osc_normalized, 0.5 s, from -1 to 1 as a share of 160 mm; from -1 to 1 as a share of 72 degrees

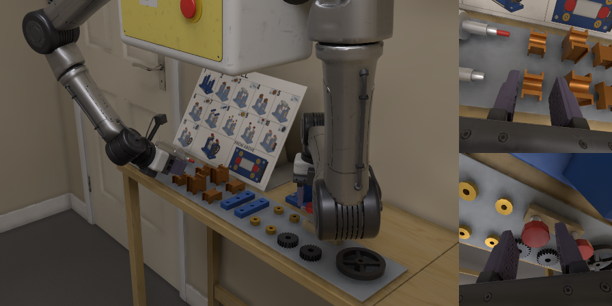R 290 -12 86, 0 0 -100, 59 -81 0, 47. L 186 379 67, 84 0 -54, 0 -100 0, 39. Base. Camera -568 -680 668, 61 68 -40, 75 -67 1

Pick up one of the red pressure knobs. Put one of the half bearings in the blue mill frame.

[0.000, 0.000, -0.087, 0.000, 0.000, 0.000, 0.01, 0.001, 0.002, -0.175, 0.000, 0.000, 0.000, 0.17, 0.000, 0.000, 0.000]
